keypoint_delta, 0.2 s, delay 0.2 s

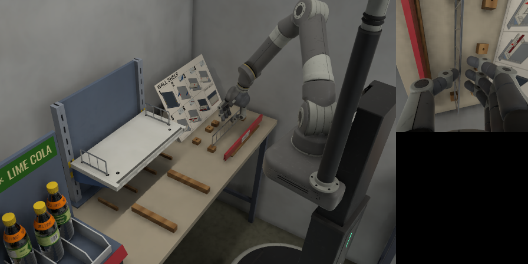R 191 1060 1592, -22 97 14, -82 -26 51, 12, tips 0 -18 175, 30 18 177, 0 17 178, -30 17 178. Base. Camera 1159, 2 59 81, 100 -3 0

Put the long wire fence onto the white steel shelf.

R500506500504501498496499503t500498501i500500500m500500500r500500500 B500500500
